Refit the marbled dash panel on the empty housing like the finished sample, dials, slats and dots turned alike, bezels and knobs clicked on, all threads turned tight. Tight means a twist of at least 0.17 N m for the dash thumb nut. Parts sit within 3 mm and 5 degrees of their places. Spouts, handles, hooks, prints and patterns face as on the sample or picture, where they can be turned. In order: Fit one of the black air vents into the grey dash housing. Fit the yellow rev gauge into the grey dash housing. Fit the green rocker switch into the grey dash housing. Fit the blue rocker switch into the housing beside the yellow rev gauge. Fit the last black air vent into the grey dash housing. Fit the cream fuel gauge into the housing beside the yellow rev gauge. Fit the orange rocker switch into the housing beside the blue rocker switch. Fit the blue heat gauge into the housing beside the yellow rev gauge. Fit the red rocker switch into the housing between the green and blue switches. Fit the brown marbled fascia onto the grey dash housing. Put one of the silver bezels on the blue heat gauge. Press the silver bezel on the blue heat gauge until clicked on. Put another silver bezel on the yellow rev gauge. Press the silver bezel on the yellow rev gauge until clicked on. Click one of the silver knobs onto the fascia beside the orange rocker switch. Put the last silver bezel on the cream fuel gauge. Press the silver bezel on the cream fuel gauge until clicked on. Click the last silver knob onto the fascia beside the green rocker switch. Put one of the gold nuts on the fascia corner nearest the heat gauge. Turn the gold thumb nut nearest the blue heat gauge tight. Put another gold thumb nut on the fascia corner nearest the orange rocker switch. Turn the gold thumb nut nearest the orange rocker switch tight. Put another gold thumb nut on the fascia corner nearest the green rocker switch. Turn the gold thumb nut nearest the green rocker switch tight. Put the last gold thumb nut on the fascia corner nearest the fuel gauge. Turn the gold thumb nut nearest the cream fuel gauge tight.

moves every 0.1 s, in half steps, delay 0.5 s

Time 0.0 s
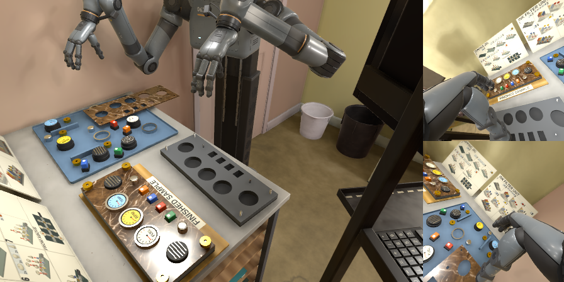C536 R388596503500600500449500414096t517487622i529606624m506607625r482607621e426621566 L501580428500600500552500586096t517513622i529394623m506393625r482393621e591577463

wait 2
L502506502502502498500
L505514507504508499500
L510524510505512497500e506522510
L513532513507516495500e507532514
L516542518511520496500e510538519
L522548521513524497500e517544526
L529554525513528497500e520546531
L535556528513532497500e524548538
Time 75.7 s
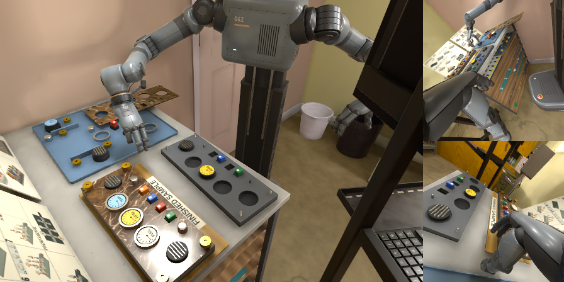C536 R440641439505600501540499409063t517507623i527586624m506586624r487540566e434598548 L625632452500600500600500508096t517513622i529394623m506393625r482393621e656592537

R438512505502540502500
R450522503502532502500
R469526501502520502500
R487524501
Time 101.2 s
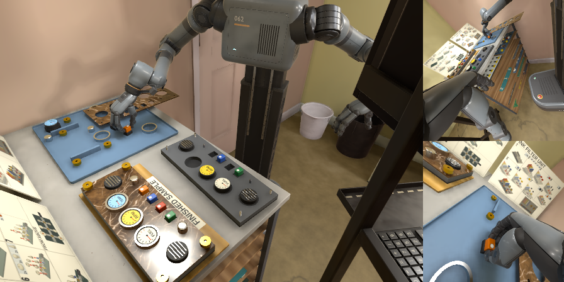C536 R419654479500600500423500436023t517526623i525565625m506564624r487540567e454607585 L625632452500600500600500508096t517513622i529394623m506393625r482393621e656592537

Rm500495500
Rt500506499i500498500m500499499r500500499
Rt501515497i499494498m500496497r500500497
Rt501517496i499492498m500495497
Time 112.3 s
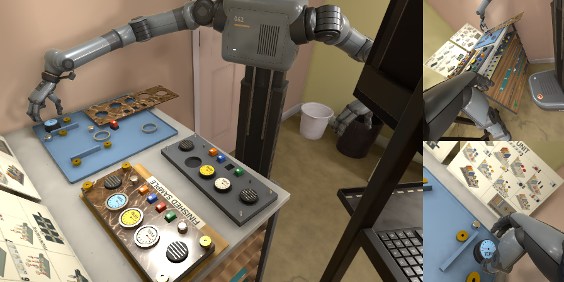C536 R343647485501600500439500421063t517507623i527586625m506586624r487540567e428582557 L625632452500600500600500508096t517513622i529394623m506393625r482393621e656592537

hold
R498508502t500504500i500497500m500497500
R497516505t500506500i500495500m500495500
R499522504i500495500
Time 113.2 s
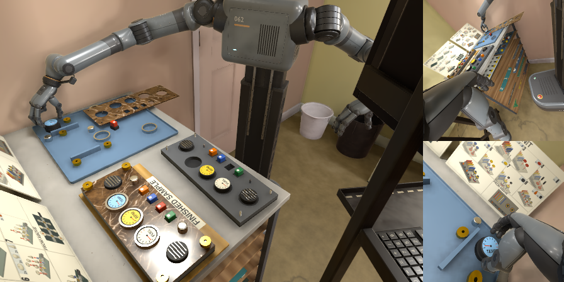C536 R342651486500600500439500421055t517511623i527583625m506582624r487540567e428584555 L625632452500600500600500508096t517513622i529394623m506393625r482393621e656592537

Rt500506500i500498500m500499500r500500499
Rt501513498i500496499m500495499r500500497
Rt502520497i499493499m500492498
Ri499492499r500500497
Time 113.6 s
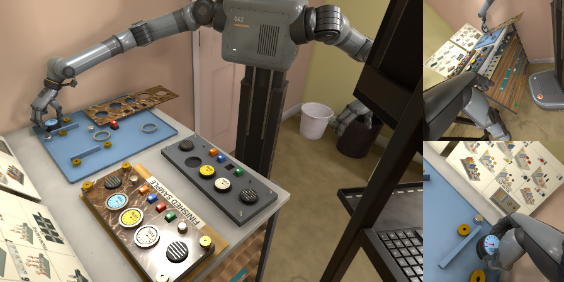C536 R342653486500600500439500421046t517515623i526578625m506578624r487540567e429585554 L625632452500600500600500508096t517513622i529394623m506393625r482393621e656592537

Rt501518497i499489499m500490498r500500497
Ri499489498r500500497
R500496500r500500497
R500488500i499490498m500491498r500500497
R500476500
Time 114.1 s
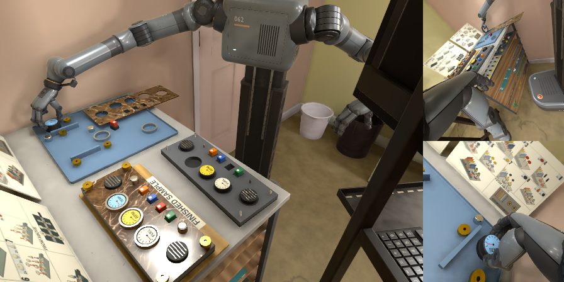C536 R342653486500600500439500421043t517517623i526577625m506577624r487540564e429585554 L625632452500600500600500508096t517513622i529394623m506393625r482393621e656592537

R502466500t502519497r500501498
R507456497500502500500e496474520
R514452493500504500500e498466528
R529460488500504500500r500501499
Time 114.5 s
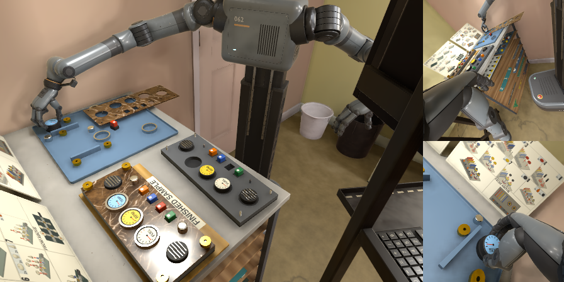C536 R342653486500600500439500421043t516517624i526576625m506576624r487540560e429585554 L625632452500600500600500508096t517513622i529394623m506393625r482393621e656592537

R542472485500506500500
R551482483498508500500
R555490482498508500500
R556496478500508500500
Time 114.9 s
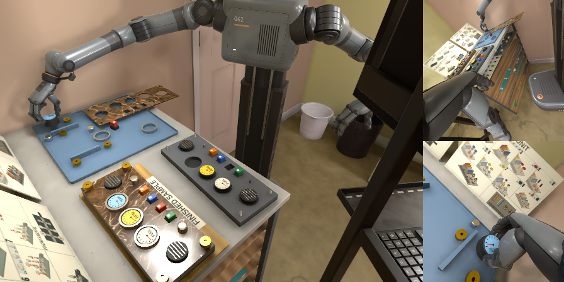C536 R343645486500600500438500422043t517517624i526576625m506576624r487541558e428582557 L625632452500600500600500508096t517513622i529394623m506393625r482393621e656592537

R559498476500510498500
R562498477500510498500
R567498476500510500500
R572498473500512500500
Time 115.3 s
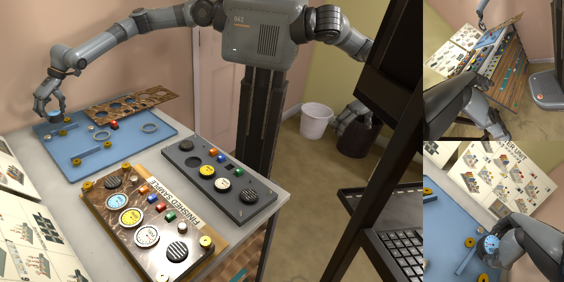C536 R352640482500600500434500425043t517517624i526576625m506576624r487542557e428575565 L625632452500600500600500508096t517513622i529394623m506393625r482393621e656592537

R580500471500512500500
R592500465498514500500
R601500461498516500500
R608498458500518498500e501530486
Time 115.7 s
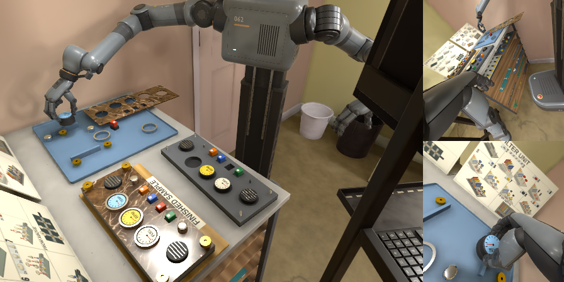C536 R366640477500600500429500430043t517517624i526576625m506576624r487542557e429573570 L625632452500600500600500508096t517513622i529394623m506393625r482393621e656592537

R612498457500518498500e501536478
R612500459500516500500e503544470
R610500459500516500500e505554458
R607500460500516498500e505554448
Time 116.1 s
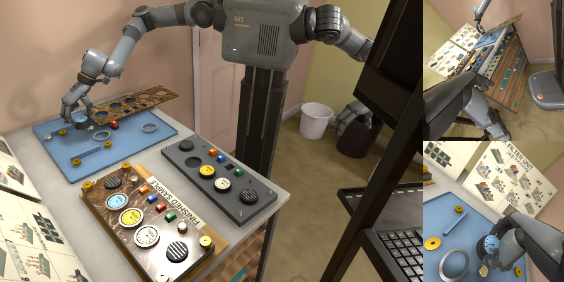C536 R384640470500600500422500437043t517517624i526576625m506576624r487542557e430575572 L625632452500600500600500508096t517513622i529394623m506393625r482393621e656592537

R607500460500516498500e510554439
R607500460500518498500e516556430
R610500459500518500500e522558421
R612500457500516500500e527556414
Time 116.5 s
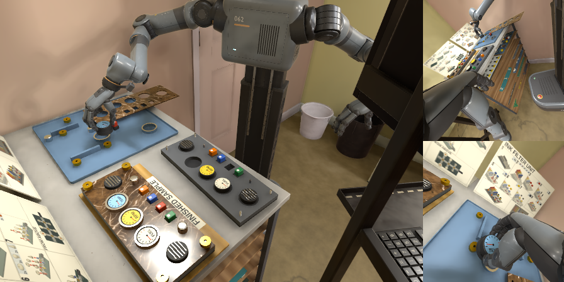C536 R408640462499600500415499448043t517517624i526576625m506576624r487542557e431583567 L625632452500600500600500508096t517513622i529394623m506393625r482393621e656592537

R612500457500516498500e534550409
R610500459500518498500e543544407
R605500462500516500500e549538410
R585500470500512500500e543528428
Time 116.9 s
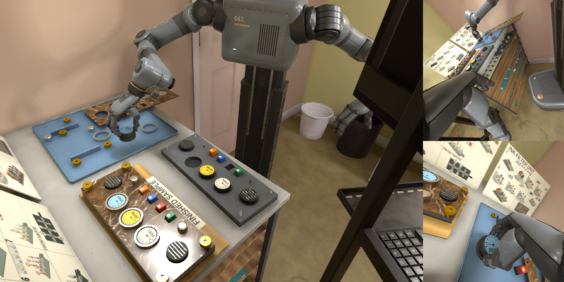C536 R431640453500600500409500459043t517517624i526576625m506576624r487542557e433595555 L625632452500600500600500508096t517513622i529394623m506393625r482393621e656592537

R564500477500508498500e529512443
R553498481500508498500e494468443
R549498482500508498500e475436439
R547500482500508498500e480428434
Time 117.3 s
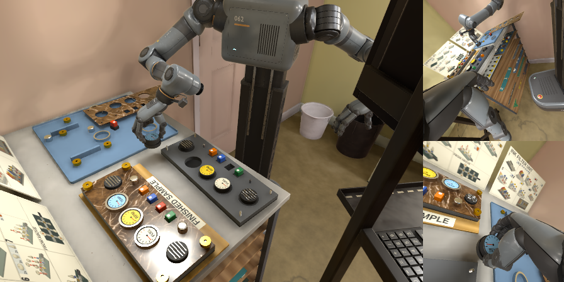C536 R455640444500600499404500471043t517517624i526576625m506576624r487542557e440606535 L625632452500600500600500508096t517513622i529394623m506393625r482393621e656592537

R554500479500508498500e495434431
R560500479500508500500e508442428
R562502477500508500500e521454431
R558510480500508498500e531476443
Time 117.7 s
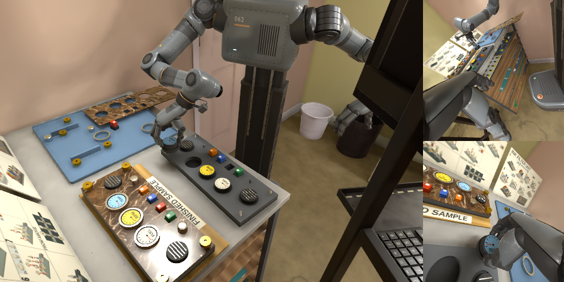C536 R469640439500600500402500478043t517517624i526576625m506576624r487542557e445607521 L625632452500600500600500508096t517513622i529394623m506393625r482393621e656592537

R547518482500508498500e532492458
R529522490e522498474
R513520495e511496486
R504514499e502490492
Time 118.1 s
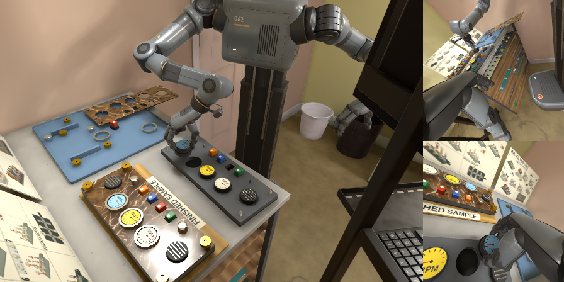C536 R481640434499600500401499485043t517517624i526576625m506576624r487542557e444593506 L625632452500600500600500508096t517513622i529394623m506393625r482393621e656592537

Re499488494
hold
hold
hold
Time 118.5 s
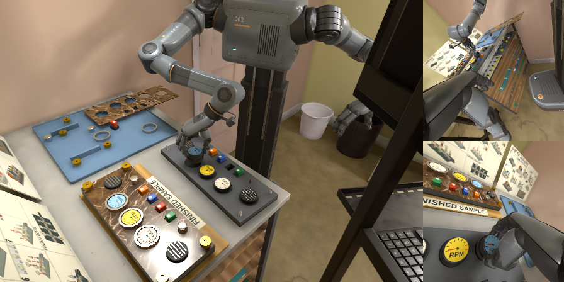C536 R489644431500600500401500489043t517517624i526576625m506576624r487542557e450590497 L625632452500600500600500508096t517513622i529394623m506393625r482393621e656592537

R491502502494498490500
R485504505489496483500
R487506505493498486500
R495506503497500495500
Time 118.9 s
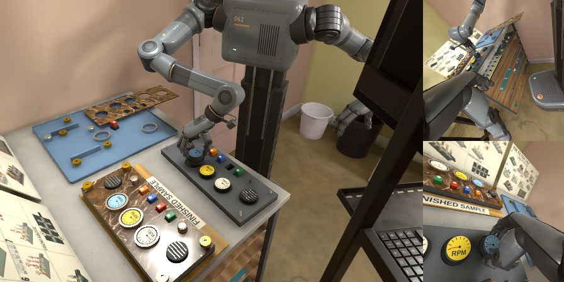C536 R490646431500600500401500489043t517517624i526576625m506576624r487542557e450588496 L625632452500600500600500508096t517513622i529394623m506393625r482393621e656592537

R498508502
R498508502
R495506503
R493506505
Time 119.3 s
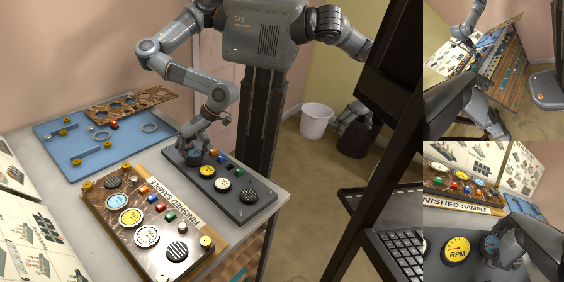C536 R488646431508600495401507487043t517517624i526576625m506576624r487542557e446588499 L625632452500600500600500508096t517513622i529394623m506393625r482393621e656592537

R495508505502500502500
R500510500503500507500
R507518495508500512500
R510522494509500514500
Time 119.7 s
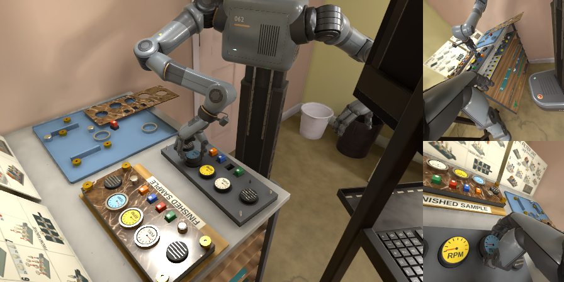C536 R487648431508600495401508488043t517517624i526576625m506576624r487542557e445589501 L625632452500600500600500508096t517513622i529394623m506393625r482393621e656592537

R507514497506500510500
hold
hold
hold
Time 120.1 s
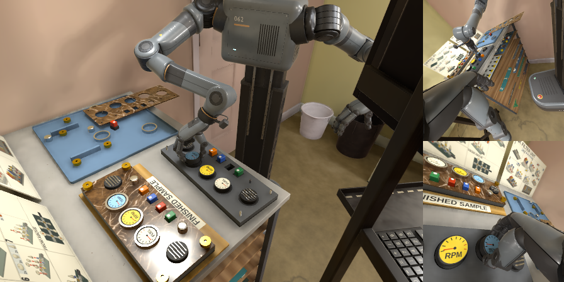C536 R487650432505600496401505488043t517517624i526576625m506576624r487542557e446589501 L625632452500600500600500508096t517513622i529394623m506393625r482393621e656592537

R500502500t501515498i500493499m500494499r500501499
R500500500t500505500i500498500m500498500r500501500
Rt500499500i500501500m500501500r500499500
R498498500t500499500i500501500m500501500r500499501e496492499
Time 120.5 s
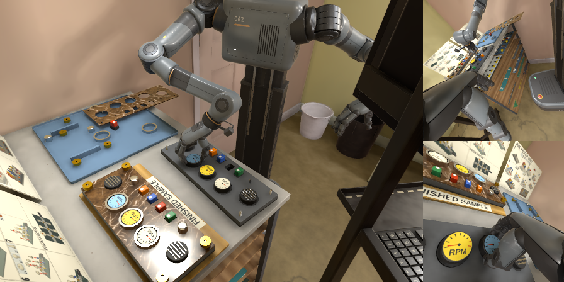C536 R487652431499600500401499488043t517517624i526576625m506576624r487542557e450590497 L625632452500600500600500508096t517513622i529394623m506393625r482393621e656592537

R500496500t500498500i500502500m500502500
R500492500t500498500i500502500m500502500
R500480502t500494500i500505500m500505500r500500501
R500468502i500505500m500505500r500499505
R500464500t500497500r500498506
R500468500r500499506e491474494
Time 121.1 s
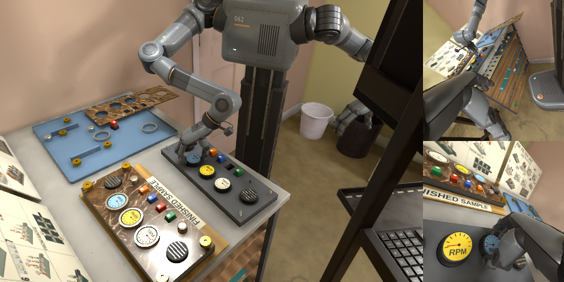C536 R487652431500600500401500488046t516515624i526577625m506578625r487542557e449590497 L625632452500600500600500508096t517513622i529394623m506393625r482393621e656592537

R500480500r500500504e493476494
Rr500500503
R500500500
hold
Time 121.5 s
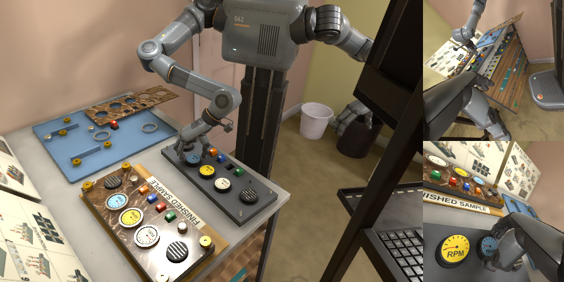C536 R487648432500600500401500488055t516510624i527582625m506582625r487541559e449588497 L625632452500600500600500508096t517513622i529394623m506393625r482393621e656592537

R498498502t500502500i500497500m500497500r500500501
R488490508498504500500t500504500i500495500m500495500e487482503
R476484517498508500500m500495500e476464507
R452488532500516500500t500504500i500495500m500495500e463448518
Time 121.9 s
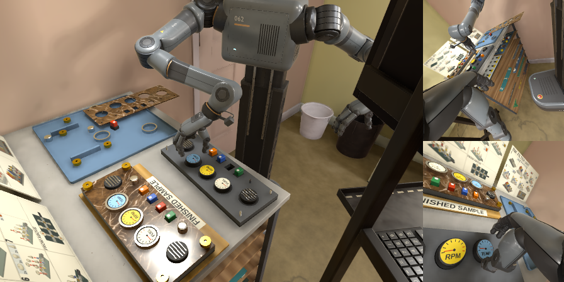C536 R487644431500600500401500488057t516510624i527583625m506584625r487540566e448585496 L625632452500600500600500508096t517513622i529394623m506393625r482393621e656592537

R430494548500524498500t500504500i500495500m500495500e456464539
R411498560500532498500t500504500e449480562
R399500568502534500500t500504500e449486575
R394500571502536500500t501504499i500498499m500498499r500500499e451480581
R394500571502536500500t500501500i500500499m500500499r500501500
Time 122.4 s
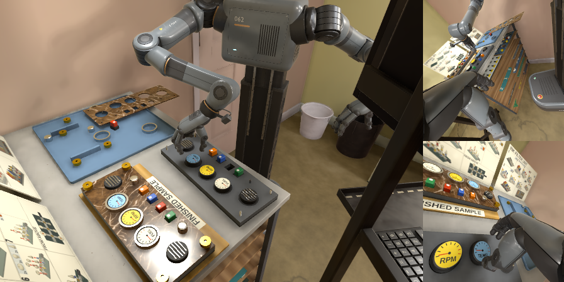C536 R485642433500600499400500491050t516513624i526579625m506580625r487540567e445581497 L625632452500600500600500508096t517513622i529394623m506393625r482393621e656592537

R394500571500536500500t500501500i500501500m500501500r500501500
R396502571500538500500m500501501r500500501
R396500571502538502500e479470575
R396500571502536502500e485460568
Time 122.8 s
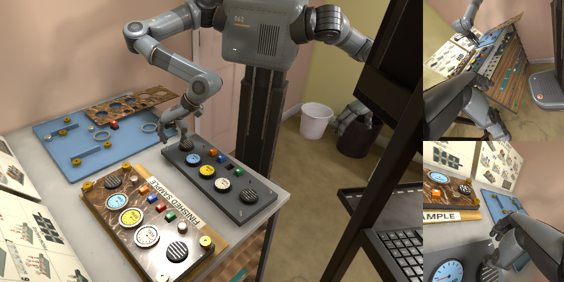C536 R467641445500600499401500512041t517517624i526575625m506575625r487540567e434575509 L625632452500600500600500508096t517513622i529394623m506393625r482393621e656592537

R395500569502536500500
R397500569500536500500
R404500565500532500500
R416504557502528500500
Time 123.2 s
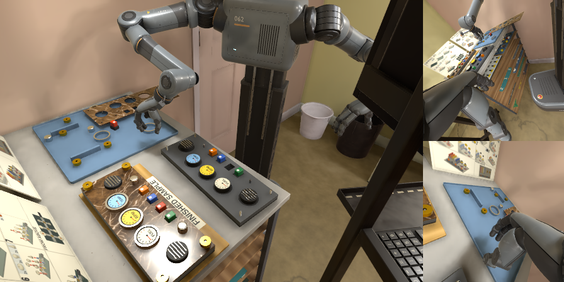C536 R444641461501600499408501539040t517519624i526575624m506575624r487541567e426570528 L625632452500600500600500508096t517513622i529394623m506393625r482393621e656592537

R430512546502524500500
R448520533500518500500
R471524520500510502500
R488522510500504502500
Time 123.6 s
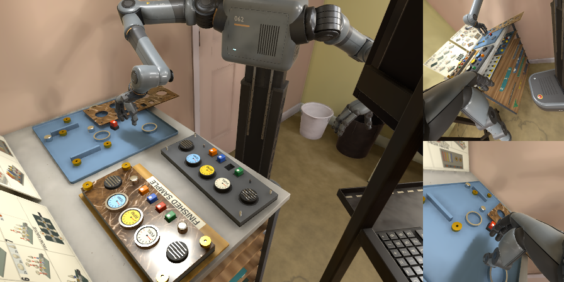C536 R422641476500600500422500563040t517519624i526575625m506575625r487540567e424562543 L625632452500600500600500508096t517513622i529394623m506393625r482393621e656592537

R498514502500502500500
R500506500
hold
hold
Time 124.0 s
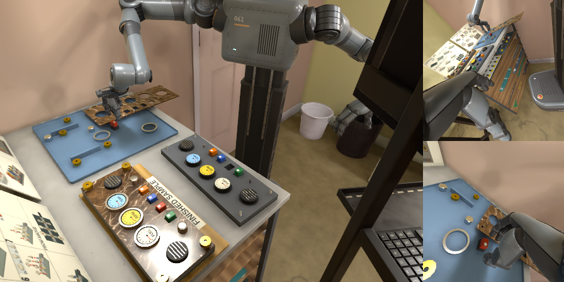C536 R406644487501600500435501576039t517519624i526575625m506575625r487540567e424560550 L625632452500600500600500508096t517513622i529394623m506393625r482393621e656592537

hold
R501512504500502500500t500505500i500495500m500494500
R503522507500504500500
R501530504t500505500i500495500m500494500
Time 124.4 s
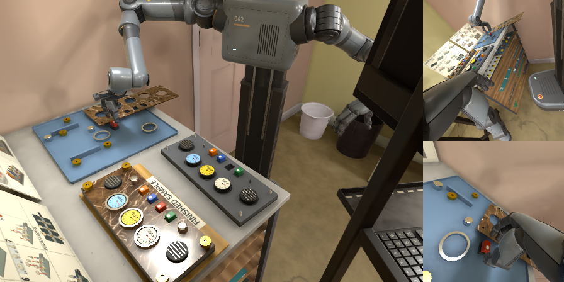C536 R405647488500600500436500577039t517519624i526575625m506575625r487540567e424561550 L625632452500600500600500508096t517513622i529394623m506393625r482393621e656592537

R500530500t500505500i500495500m500494500
R500520500t500504500i500496500m500494500
Rt500504500i500495500m500494500
Rt500504500i500495500m500494500
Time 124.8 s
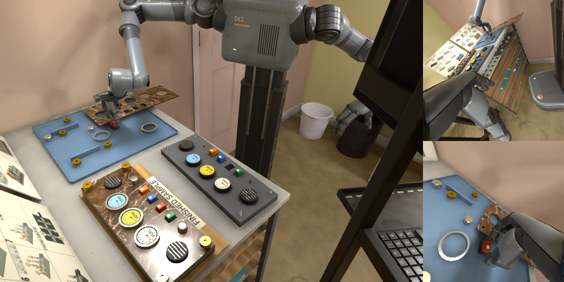C536 R405649488500600500437500578034t517521624i526573625m506572625r487540567e424561550 L625632452500600500600500508096t517513622i529394623m506393625r482393621e656592537

Rt500502500i500498500m500494500
Rt500500499i500501500m500494500
Rm500494500
Rm500494500
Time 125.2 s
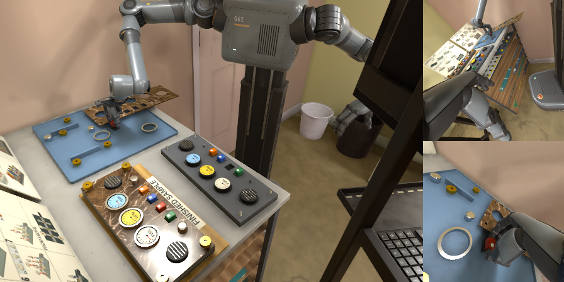C536 R405654489500600500438500578022t517527624i525567625m506564625r487540567e424564549 L625632452500600500600500508096t517513622i529394623m506393625r482393621e656592537

Rt500504499i500497499m500498498r500500499
Rt501513497i499493498m500496496r500500497
Rt501517496i499491498m500495496
Rt502514497r500500497
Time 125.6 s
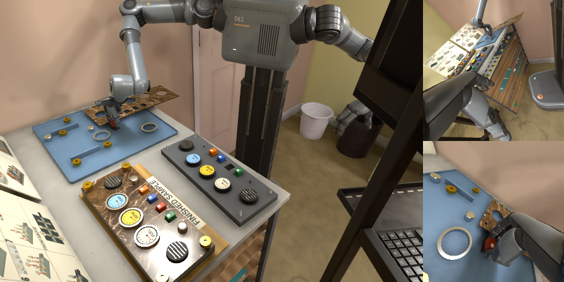C536 R405654489500600500438500578018t517527624i525567625m506557625r487540567e424564549 L625632452500600500600500508096t517513622i529394623m506393625r482393621e656592537

Ri499490497m500497499r500500497
Rt502513496i499488497m500497499r500500497
R500500500t502514496m500497499r500500497
R500496500t502515496i499488497r500500497
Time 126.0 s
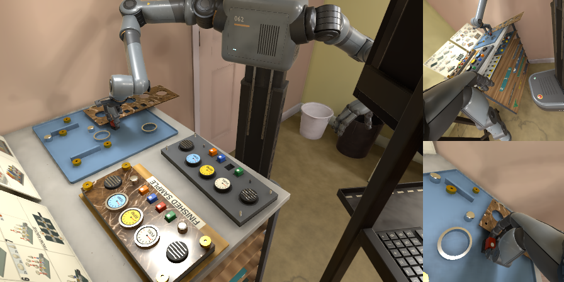C536 R405654489500600500438500578013t516530623i525566625m506553623r487540565e424564549 L625632452500600500600500508096t517513622i529394623m506393625r482393621e656592537

R500488500
R500472500t502515495i499487496m500497499r500501497
R500460500t503516495
R502454500m500496499
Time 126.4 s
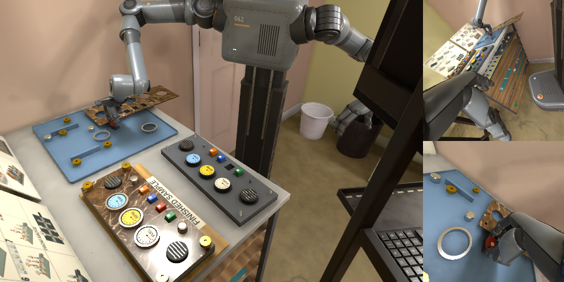C536 R405654489500600500438500578011t516531623i525566625m506551623r487540562e424564549 L625632452500600500600500508096t517513622i529394623m506393625r482393621e656592537

R500452500i499486496r500501499
R500452500t503517495e502472509
R500456500t502518494r500501499e502472509
R500474500i499485496
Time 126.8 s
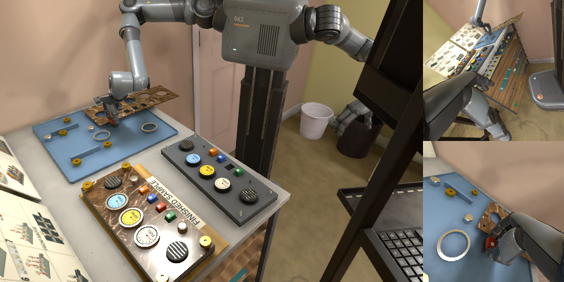C536 R405650489500600500438500578011t516532623i525566625m506551623r487541558e424563550 L625632452500600500600500508096t517513622i529394623m506393625r482393621e656592537

R500492500
Rt503519493i499485495m500497498
hold
Ri499484495 B500500501
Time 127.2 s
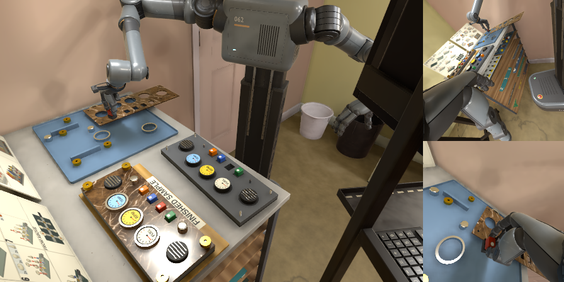C536 R405639489500600500438500578010t517532623i525566625m506550623r487542557e424557552 L625632452500600500600500508096t517513622i529394623m506393625r482393621e656592537

B500500511
B500500528
R500498498 L502500500 B500500545
R503498497 B500500552
R503498497 B500500545
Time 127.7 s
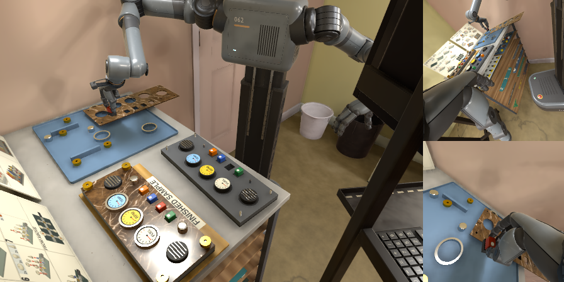C536 R405637489500600500438500578010t516532623i525567625m506551623r486542556e425555553 L625632452500600500600500508096t517513622i529394623m506393625r482393621e656593537

B500500527
hold
R495502505 L496498501
hold
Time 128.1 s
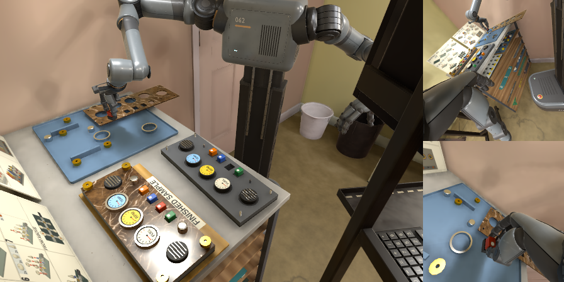C536 R409637479500600500432500574010t516532623i525567625m506551623r486542556e424555543 L630632457500600500599500515096t517513622i529394623m506393625r482393621e656593544

Rt504519493m500498499
hold
hold
hold
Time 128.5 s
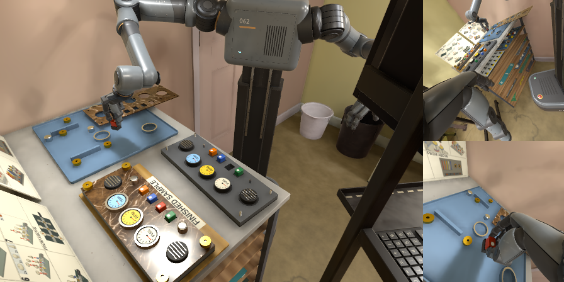C536 R416637464500600500426500567010t516532623i525567625m506551623r486542556e424556531 L639632464500600500597500524096t517513622i529394623m506393625r482393621e655593554

R500500500
hold
hold
R507500497500492500500
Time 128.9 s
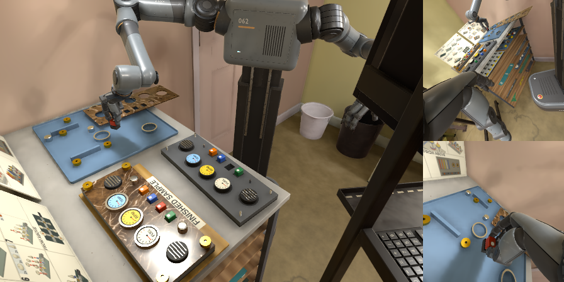C536 R415637466500600500426500568010t517533623i525567625m506551623r486542556e424555532 L638632464500600500597500524096t517513622i529394623m506393625r482393621e656593553

R515500495500482500500
R525500491500472500500
R531500489500462500500i499482494m500498500
R542500485500450500500
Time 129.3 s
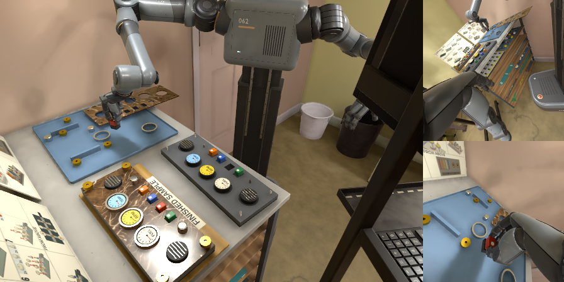C536 R415637466500600500426500568010t517533623i525567625m506551623r486542556e424556532 L638632464500600500597500524096t517513622i529394623m506393625r482393621e656593553

R549502482500442500500
R551502481500438500500
R551500481500438500500
R553500481500438500500
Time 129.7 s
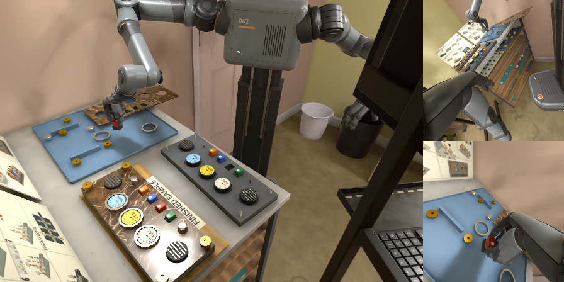C536 R418637464500600500419500558010t517533623i525567625m506551623r486542556e424555532 L638632464500600500597500524096t517513622i529394623m506393625r482393621e656593553

R551502481498438500500
R551502481498438500500
R551502481500438500500
R552500479500436500500
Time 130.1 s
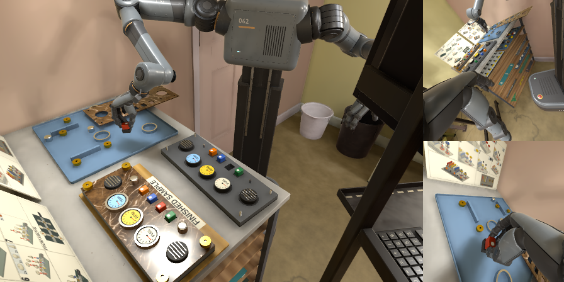C536 R428638461500600500402500520010t517532623i525567625m506551624r486542556e424555535 L638632464500600500597500524096t517513622i529394623m506393625r482393621e656593553

R554500479500436500500
R553502481500438500500
R551502481498438498500e503486507
R551502481498438498500m500499500
